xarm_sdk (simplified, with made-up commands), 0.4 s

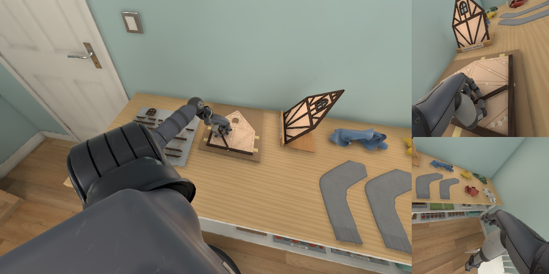R 324 -487 409, 0 0 -100, 100 0 0, 96, tips 15 -12 123, 21 106 124, 4 106 125, -13 107 122, -28 104 102. L 473 456 13, -1 -22 -97, -96 29 -5, 0, tips 17 -35 106, 19 -55 107, 7 -43 69, -10 -41 61, -22 -40 55. Base. Head 55 50. Camera 94 63 652, 37 52 -77, 82 -58 0
right.set_servo_cartesian([324.3, -487.0, 409.1, -180.0, 0.0, 90.0])
right.set_gripper_position(850)
right.move_thumb(14.9, -12.0, 123.1)
right.move_index(21.1, 105.6, 124.2)
right.move_middle(3.9, 106.3, 125.3)
right.move_ring(-12.6, 106.7, 121.6)
right.move_little(-28.2, 104.4, 102.2)
left.set_servo_cartesian([473.1, 456.1, 12.9, -176.9, -12.5, -107.5])
left.set_gripper_position(0)
left.move_thumb(17.4, -34.9, 106.0)
left.move_index(18.8, -55.1, 107.4)
left.move_middle(6.8, -43.4, 68.6)
left.move_ring(-10.3, -40.9, 61.0)
left.move_little(-21.6, -40.3, 54.8)
base.move(0.0, 0.0, 0.0)
head.move(54.8, 50.1)

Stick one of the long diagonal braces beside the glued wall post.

right.set_servo_cartesian([324.4, -487.2, 409.0, -180.0, 0.0, 90.0])
left.set_servo_cartesian([469.2, 456.1, 13.4, -177.0, -12.5, -107.5])
left.move_thumb(17.5, -36.5, 105.3)
left.move_index(19.0, -53.6, 106.5)
left.move_middle(6.7, -43.4, 69.1)
left.move_ring(-10.5, -41.1, 61.0)
left.move_little(-21.2, -40.1, 55.2)
head.move(54.7, 50.0)
